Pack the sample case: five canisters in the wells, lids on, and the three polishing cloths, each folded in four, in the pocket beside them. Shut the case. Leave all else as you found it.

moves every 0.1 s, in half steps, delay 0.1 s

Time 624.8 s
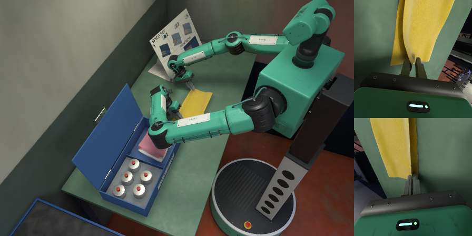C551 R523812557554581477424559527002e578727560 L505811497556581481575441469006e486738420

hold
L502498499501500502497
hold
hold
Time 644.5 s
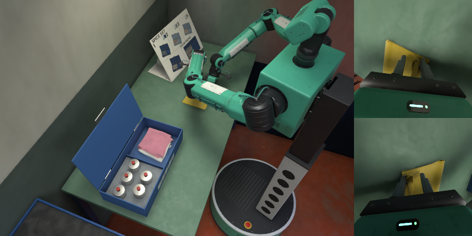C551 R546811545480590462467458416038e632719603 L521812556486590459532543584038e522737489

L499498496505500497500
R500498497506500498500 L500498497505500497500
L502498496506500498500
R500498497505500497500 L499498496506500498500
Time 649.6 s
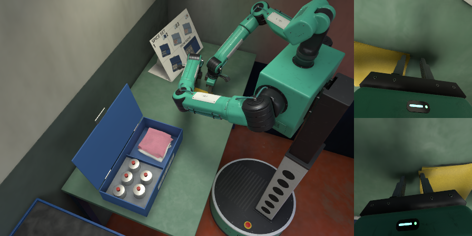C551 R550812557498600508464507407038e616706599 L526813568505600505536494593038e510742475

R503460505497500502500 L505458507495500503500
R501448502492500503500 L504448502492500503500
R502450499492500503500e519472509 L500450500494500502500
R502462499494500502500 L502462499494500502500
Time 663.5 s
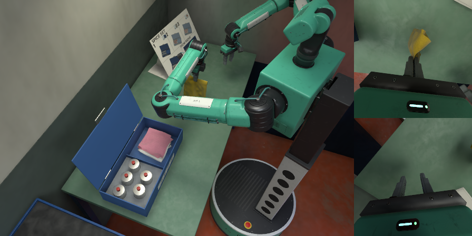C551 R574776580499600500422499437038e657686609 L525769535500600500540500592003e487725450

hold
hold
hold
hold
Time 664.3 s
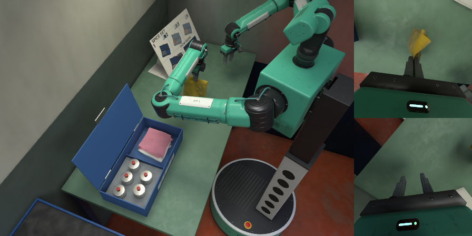C551 R574776580499600500422500437038e657686609 L525769535500600500540500592003e487725450

hold
hold
L495492493
L492486489
L487478482500498500500
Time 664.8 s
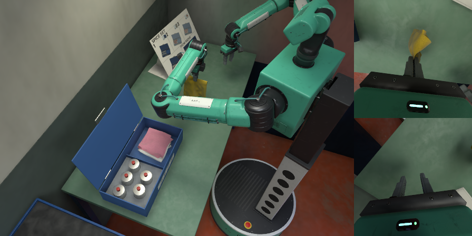C551 R574776580499600500422499437038e657686609 L524768534500600500539500592003e487724450

L482470478
L477466475
L476466473
L478464472
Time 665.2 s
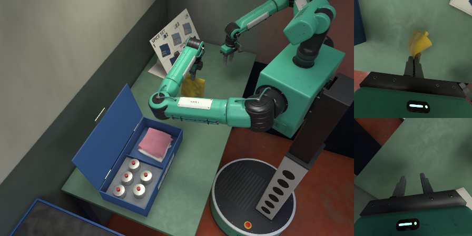C551 R574776580499600500422499437038e657686609 L520762530500600500539500592003e485721446

L478464472498498501500
L475466471
L474470467
L469476460
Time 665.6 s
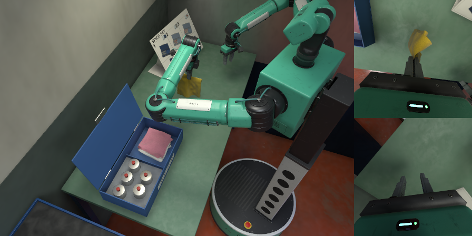C551 R574776580499600500422499437038e657686608 L514754524499600500538500592003e482718440

L465484454500498500500
L463490448
L461492445
L461492445
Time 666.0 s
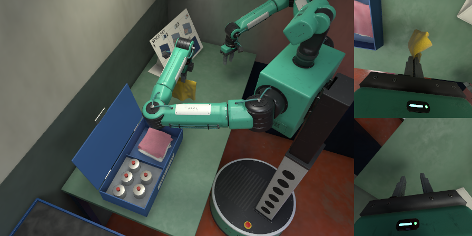C551 R574776580499600500422499437038e657686608 L507751514499600500537500593003e480716429

L462492446e493488439
L462494443
L462494443500498500500
L462494446
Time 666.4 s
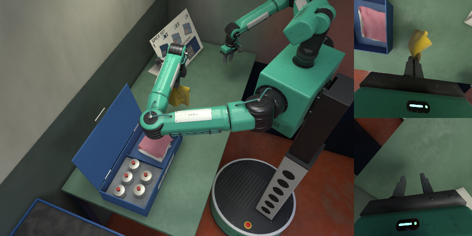C551 R574776580499600500422500437038e657686609 L498750502499600500537500593003e478713415

L462492446
L465494447
L466496448
L469498449
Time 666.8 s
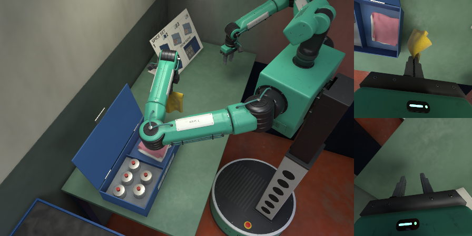C551 R574776580499600500422500437038e657686609 L490749492499600500536500593003e479712402

L474500450
L475502451
L476502453
L476502453
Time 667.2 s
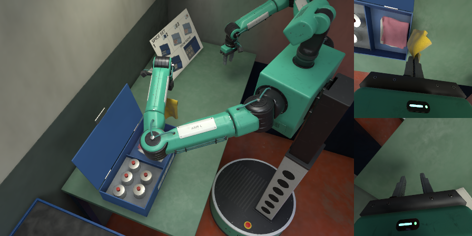C551 R574776580499600500422500437038e657686608 L483750480499600500536500593003e481711390

L475502451
L475502451
L478502455
L479506461
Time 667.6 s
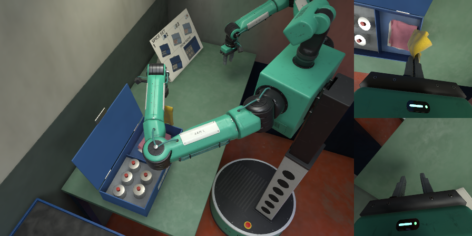C551 R574776580499600500422500437038e657686608 L477751470499600500537500593003e484710379

L485512469
L491522480
L497528490
L501532494
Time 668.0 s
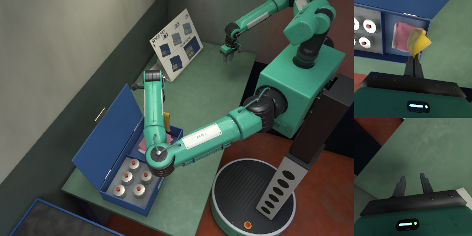C551 R574776580499600500422500437038e657686608 L474755464499600500536500593003e487709373

L503532498
L502532499
L502528499
L503522498
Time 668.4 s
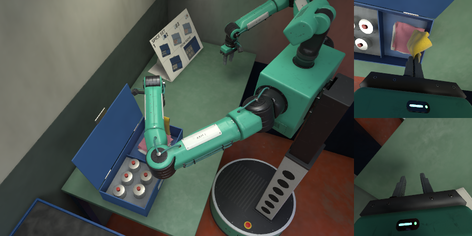C551 R574776580499600500422500437038e657686608 L474761464499600500536500593003e488711372

L502512499
L502504499
hold
hold
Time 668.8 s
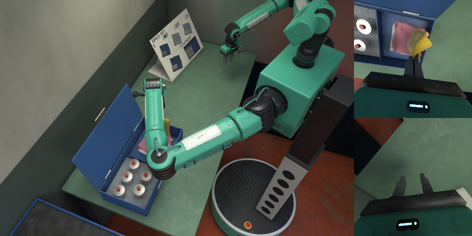C551 R574776580499600500422500437038e657686608 L474765464499600500536500593003e488712372

hold
hold
L503498500
L504498502
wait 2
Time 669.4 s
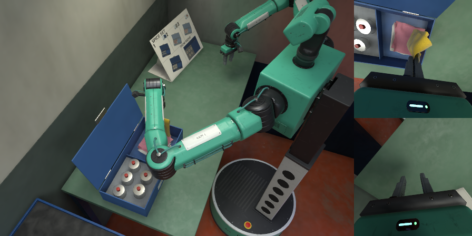C551 R574776580499600500422500437038e657686608 L474765464499600500536500593003e488712372

hold
L503504500
L503512500e498500504
L503518500e498502504
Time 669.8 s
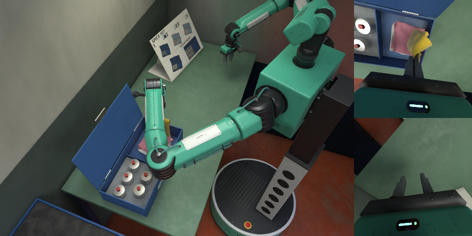C551 R574776580499600500422500437038e657686608 L474766464499600500536500593003e488712372

L503522500e497504507
L503526498502500499500
L500522493
L497520485504500499500
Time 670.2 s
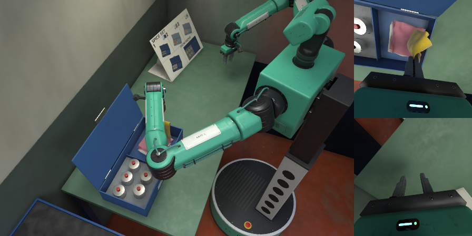C551 R574776580499600500422500437038e657686608 L474770464500600500536500593003e488713372

L495520479504500499500
L493518476506500498500
L493518476506500498500
L493518476504498499500
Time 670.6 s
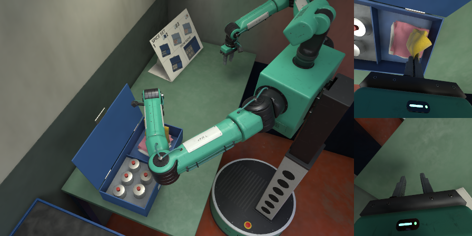C551 R574776580499600500422500437038e657686608 L472776460501600504537496593003e490713367

L493520476503500498500
L493522476503500498500
L493524473504500499500
L493526473504500499500
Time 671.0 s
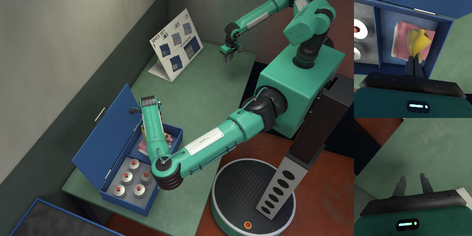C551 R574776580499600500422500437038e657686608 L470781455503600507536492593003e493712363

L493526473
L493526476503500498500
L493526476504500499500
L491526474
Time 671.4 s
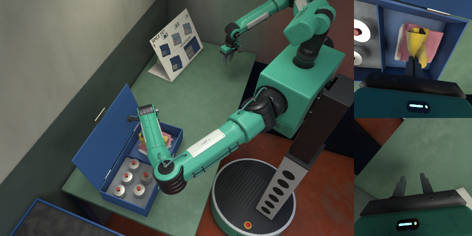C551 R574776580499600500422500437038e657686608 L468786450504599509536490593003e496711358

L494526475502500499500
L494526477502500499500
L495528479
L495526479
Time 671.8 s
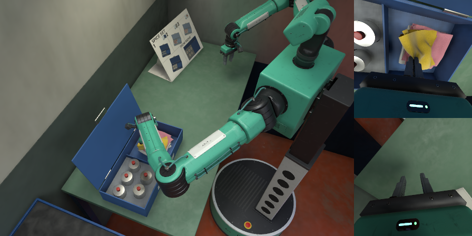C551 R574776580499600500422500437038e657686608 L466793444504599511536488592003e498711356

L493526480
L496526481
L496524483
L497522485
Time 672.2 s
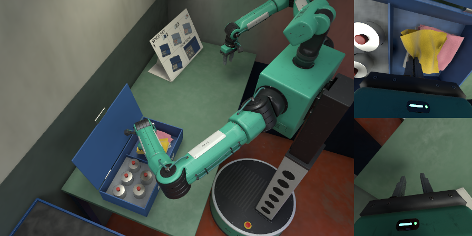C551 R574776580499600500422500437038e657686608 L465799440504599511536488592003e498711355

L499518488498500501500
L499514488
L499512491498500501500
L500510493
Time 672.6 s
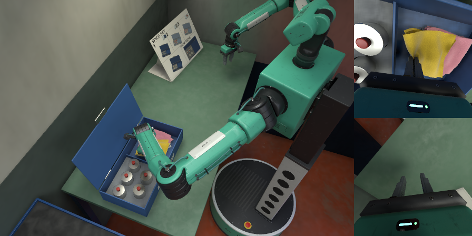C551 R574776580499600500422500437038e657686608 L464803437504599511536489592003e499712354

L501508494498500501500
hold
hold
hold
L502496499500500500521
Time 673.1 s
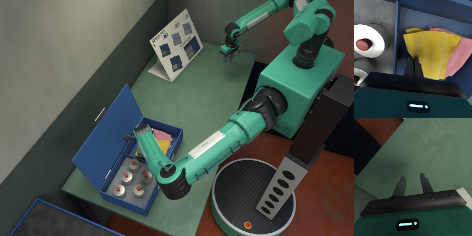C551 R574776580499600500422500437038e657686608 L463806436504599510536490593003e499713355

hold
hold
L502498499498500501500
hold
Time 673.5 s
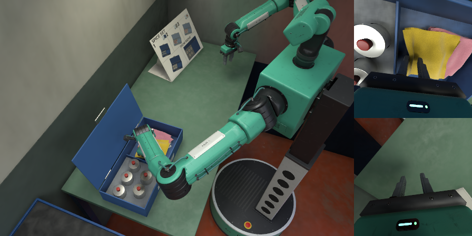C551 R574776580499600500422500437038e657686608 L463805436504599510536490593024e499712355

L500496497
L500496497498500501500
L500492497
L504484499497500502500
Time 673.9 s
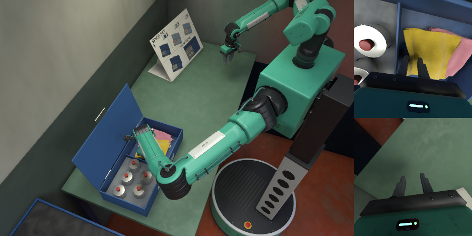C551 R574776580499600500422500437038e657686608 L463805436503600509536491593024e499712355

L503476500494500502500
L503470500494500502500
L503466500494500502500
L503464500494502502500
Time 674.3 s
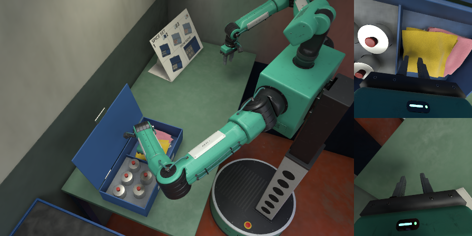C551 R574776580499600500422500437038e657686608 L463802436502600506537494593024e499711354

L504460502495504503500
L507450500497512502500
L509442496498520501500
L511440495498524501500
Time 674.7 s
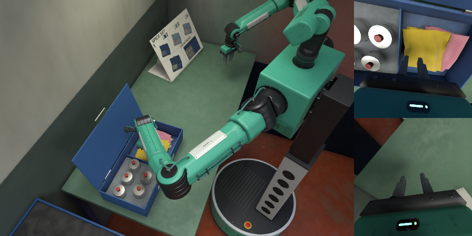C551 R574776580499600500422500437038e657686608 L463792436500600502541498591024e499709353

L511436495498526501500
L511436495499526498500
L509436496500524500500
L510450497500520500500
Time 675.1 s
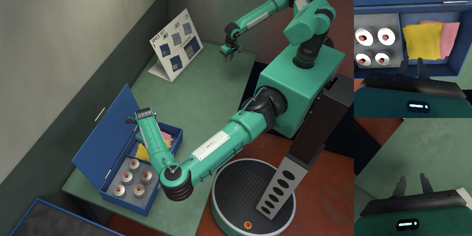C551 R574776580499600500422500437038e657686608 L465779434500600501557500582024e501705350

L508464497498514501500
L506482498
hold
hold
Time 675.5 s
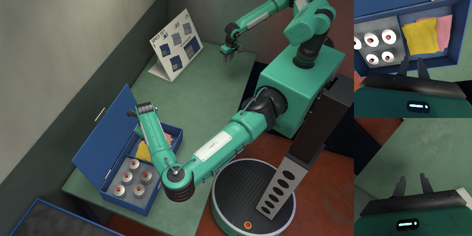C551 R574776580499600500422500437038e657686608 L467771434499600500566501575024e502703349

L500490500500504500516
L499480498500512500500
L495468496500520500500
L491456494500526500500
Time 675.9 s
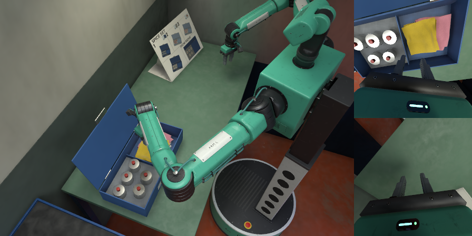C551 R574776580499600500422500437038e657686608 L466769434499600500569500573040e502703349

L489448495500532500500
L489446495500534500500
L489444495500534500500
L489444495500536500500
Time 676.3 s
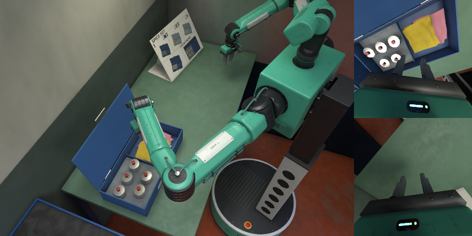C551 R574776580499600500422500437038e657686608 L464759433499600500583500555040e503702348

L488446494500534500500
L488444494500534500500
L489446495500534500500
L488444496500536500500
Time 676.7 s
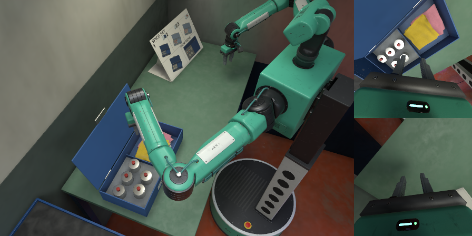C551 R574776580499600500422500437038e657686608 L461749432500600500594500535040e502701348

L488446496500534500500e485494513
L488444496500534500500e488492514
L488446496500534500500
L483450497498532501500
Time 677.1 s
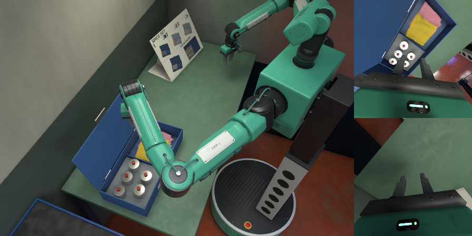C551 R574776580499600500422500437038e657686608 L457735431500600501600500505040e501699350

L470452499498530501500
L461458503500528500500
L452462505500526500500
L449466504500524500500
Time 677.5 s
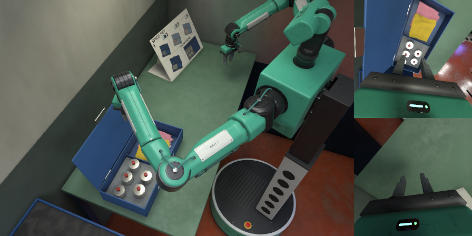C551 R574776580499600500422500437038e657686608 L452726430500600500599500484040e497700355

L450470506498520501500
L453476509498518501500
L458486510
L459492512501504502500
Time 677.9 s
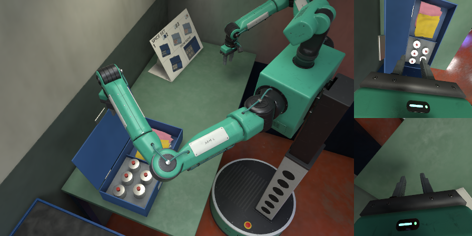C551 R574776580499600500422500437038e657686608 L439719432500600500594500466040e491700363

L462498512
L463502514498502501500
L463502514
L463500514
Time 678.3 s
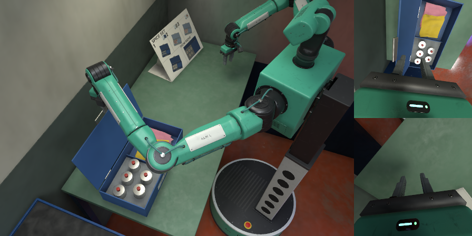C551 R574776580499600500422500437038e657686608 L430719435500600500593500464040e487700371

L465500513
L469502512e486486529
L478500511e491484521
L486496505e492490516
